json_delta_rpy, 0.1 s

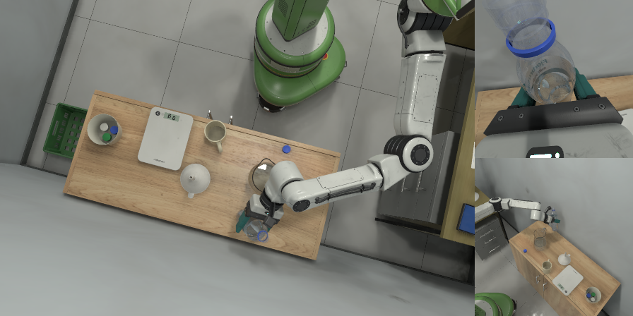R 609 -685 261, 38 -71 -59, -70 -64 31, 65. Camera 486 -654 1302, -8 4 -100, 50 86 0

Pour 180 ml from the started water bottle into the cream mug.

{"arm": {"position": {"x": -24.5, "y": -5.6, "z": 0.5}, "rotation": {"roll": -1.0, "pitch": 1.9, "yaw": -0.5}, "grip": 0.64}}
